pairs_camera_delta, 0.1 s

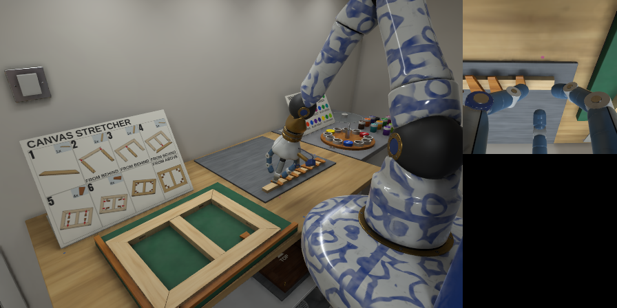R 151 66 915, -18 78 60, -97 -3 -24, 35, tips 0 -25 147, 22 13 147, -22 13 146. Base. Camera 1325, -2 -91 -42

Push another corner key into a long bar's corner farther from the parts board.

position x=+13 y=+0 z=+25 rotation rx=-0.4 ry=+0.3 rz=+0.5 grip=-1 thumb thumb_x=+0 thumb_y=+0 thumb_z=+0 index index_x=+0 index_y=+0 index_z=+0 middle middle_x=+0 middle_y=+0 middle_z=+0 | base forward=+0 left=+0 turn_left=+0.0
